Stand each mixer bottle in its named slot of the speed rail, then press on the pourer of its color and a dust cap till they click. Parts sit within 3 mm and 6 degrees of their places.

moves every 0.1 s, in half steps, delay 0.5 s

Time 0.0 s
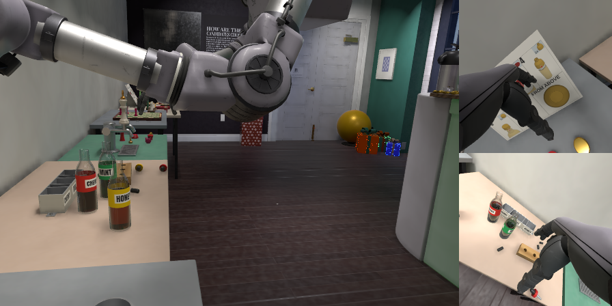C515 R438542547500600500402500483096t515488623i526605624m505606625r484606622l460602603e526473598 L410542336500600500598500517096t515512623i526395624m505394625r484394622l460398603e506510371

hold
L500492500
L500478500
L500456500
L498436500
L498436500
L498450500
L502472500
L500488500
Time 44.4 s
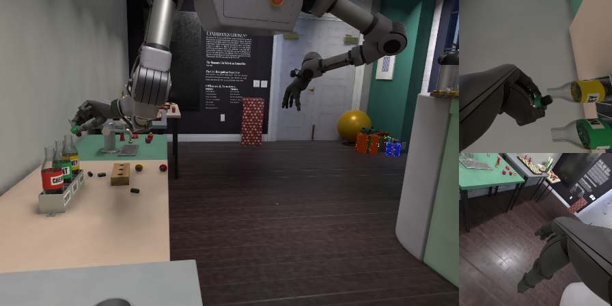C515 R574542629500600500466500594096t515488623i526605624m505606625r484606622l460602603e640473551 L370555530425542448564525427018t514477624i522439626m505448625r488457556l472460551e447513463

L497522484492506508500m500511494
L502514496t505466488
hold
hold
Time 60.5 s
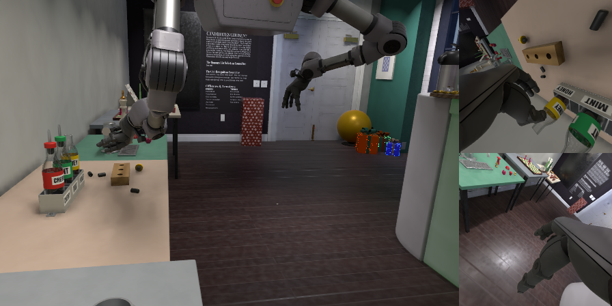C515 R574542629500600500466500594096t515488623i526605624m505606625r484606622l460602603e640473551 L394574538411545491486455412040t515481625i523425626m505425625r489460566l473462559e463509457

L521526589470540460500
L517526587470538460500
L517530587470538460500
L517532587472538459500
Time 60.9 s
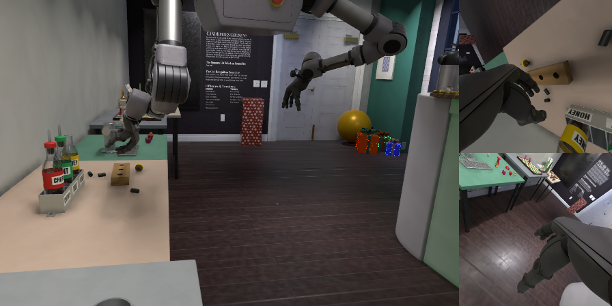C515 R573542629500600500466500594096t515488623i526605624m505606625r484606622l460602603e639473551 L399580556426567503450448431040t515481625i523425626m505425625r489460566l473462559e459518472

L517540587472536461500
L516548583472534463500
L513548561480526471500
L508540534489514485500
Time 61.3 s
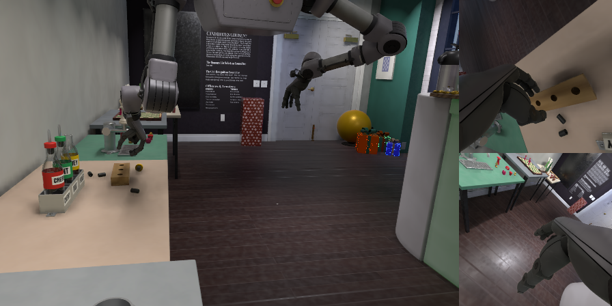C515 R574542629500600500466500594096t515488623i526605624m505606625r484606622l460602603e639473551 L404586575448585505421455460041t515481625i523425626m505425625r489460566l473462559e447525497

L504530508496506492500
hold
L498502500500500500500
hold
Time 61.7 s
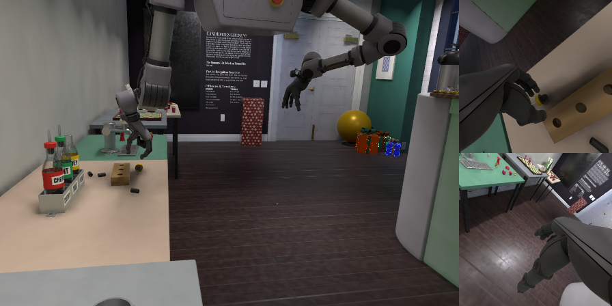C515 R574542629500600500466500594096t515488623i526605624m505606625r484606622l460602603e639473550 L407594590470595499406470485041t515481625i523425626m505425625r489460566l473462559e439521527

hold
L500510500
L500520498
L500528500
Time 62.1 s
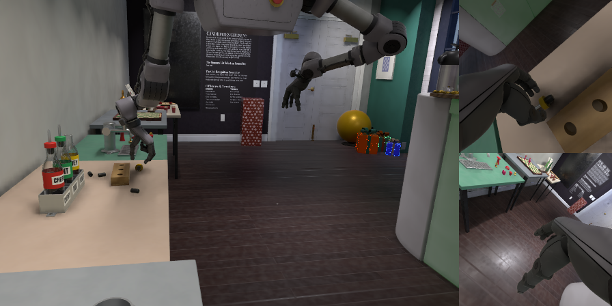C515 R573542629500600500466500594096t515488623i526605624m505606625r484606622l460602603e640473551 L408599593475597498404475490041t515481625i523425626m505425625r489460566l473462559e437520532

L500528502
L500528500
L500524498
L500514498
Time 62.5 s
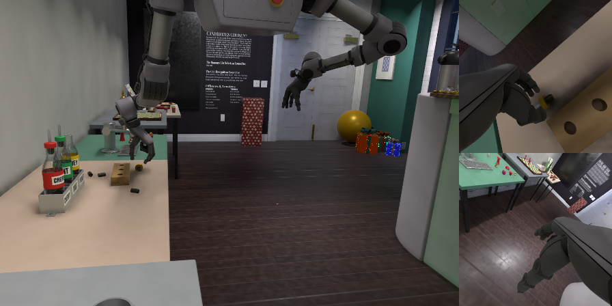C515 R573542629500600500466500594096t515488623i526605624m505606625r484606622l460602603e639473551 L408600592475597497404474490041t515481625i523425626m505425625r489460566l473462559e437519533

hold
hold
hold
Lt500495500i500504500m500503500
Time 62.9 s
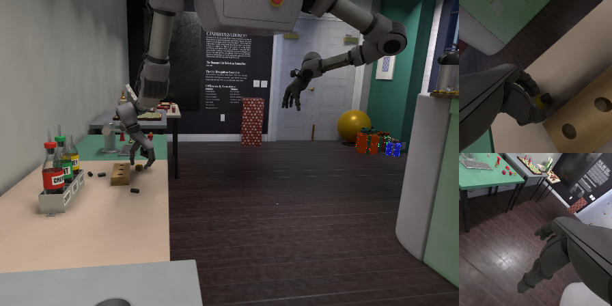C515 R573542629500600500466500594096t515488623i526605624m505606625r484606622l460602603e639473551 L408606593475597497404474490041t515481625i523425626m505425625r489460566l473462559e437518536

Lt500494500i499505500m500505500
Lt500494500i499505500
Lt500495500i499506500m500505500
Lt500495500i499506500m500505500
Lt500500499i500501499m500505500
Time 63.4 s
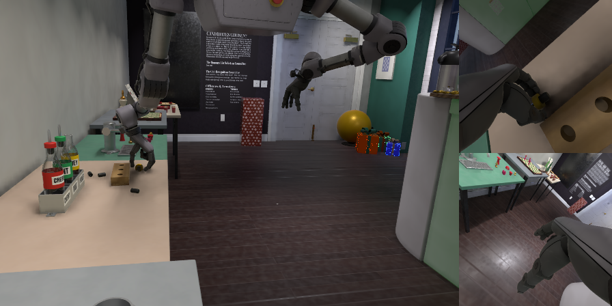C515 R573542629500600500466500594096t515488623i526605624m505606625r484606622l460602603e640473551 L408607592475597497404474490039t515480625i523426626m505426625r489460566l473462559e437518537

Lt500500499i500500499m500505500
Lt500497499i500503499m500499500
Lt502480495i499511498m500506497r500500499l500500499
Lt504464487i498519495m500514493r500500497l500500497
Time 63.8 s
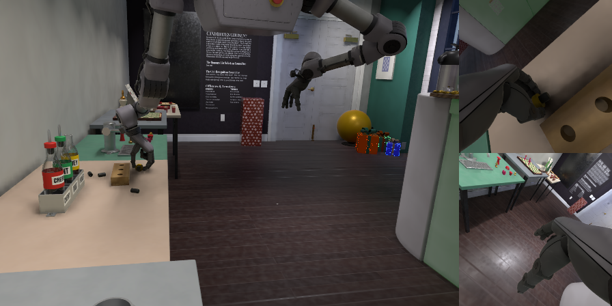C515 R573542629500600500466500594096t515488623i526605624m505606625r484606622l460602603e639473551 L408607592475597497404474490027t515475625i522432626m505433625r489460566l473462559e437518537

Lt506456478i498526490m500519490
Lt506459479i498529489m500515493r500500497l500500498
Lm500515493r500500497l500500498
Lt508460480l500500498
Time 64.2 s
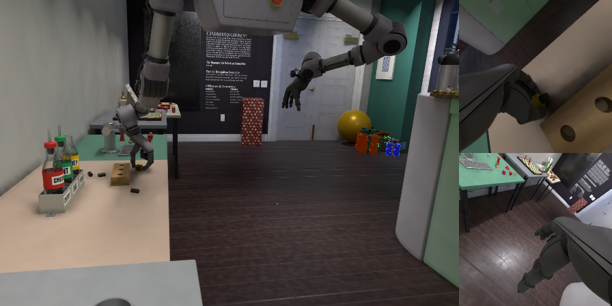C515 R573542629500600500466500594096t515488623i526605624m505606625r484606622l460602603e639473551 L408607592475597497404474490024t514473624i522432625m505436625r489460565l473462559e437518537

Lr500500497l500500498
hold
Lt509460479r500499497l500499498
L500492500
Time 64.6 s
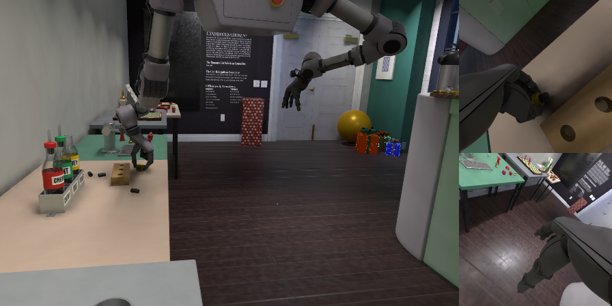C515 R573542629500600500466500594096t515488623i526605624m505606625r484606622l460602603e639473551 L408607592475597497404474490019t513469623i522431626m505439623r489460561l473462555e437518537

L500476500
L496452494502496504500i498530488r500499499l500499499
L487428481509490510500
L474422457515482517500
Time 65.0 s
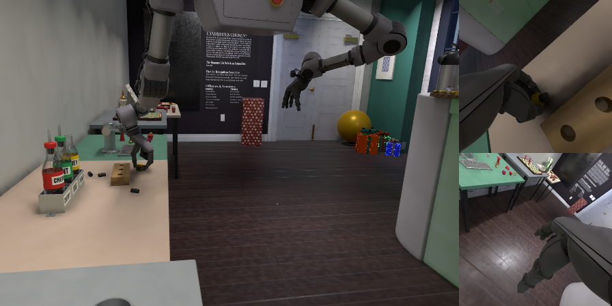C515 R573542629500600500466500594096t515488623i526605624m505606625r484606622l460602603e639473551 L408607592475597497404474490019t514470624i522431626m505439623r488459558l473462553e437518537

L461428438523472527500m500514494r500499499l500499499
L454436426528466533500
L452438422530462534500
L450438425530462534500
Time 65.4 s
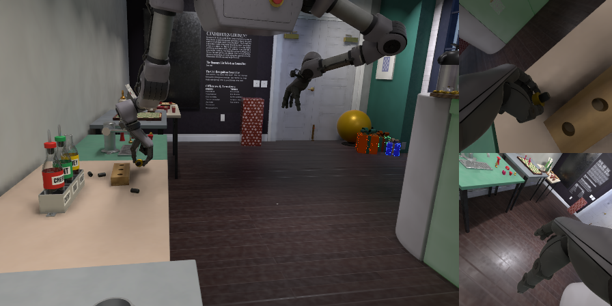C515 R573542629500600500466500594096t515488623i526605624m505606625r484606622l460602603e640473551 L407598591472596499405472487019t514470624i522431626m505439623r488458557l472461552e438521528

L448438429530462534500
L446438429530462534500
L446440431530462534500
L444440431528462535500
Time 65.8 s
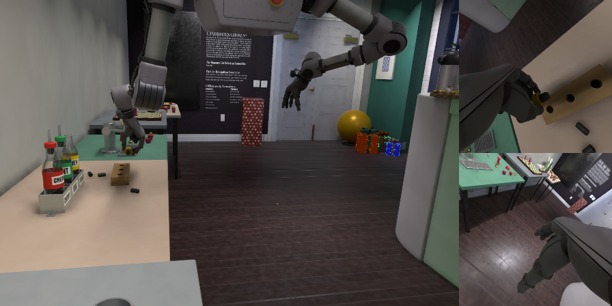C515 R573542629500600500466500594096t515488623i526605624m505606625r484606622l460602603e640473551 L398583578451587507418458460019t514470624i522431626m505439624r488457556l472460551e439524499

L444440433526462535500
L445442435524460537500
L448448433524460539500
L457458436524462541500
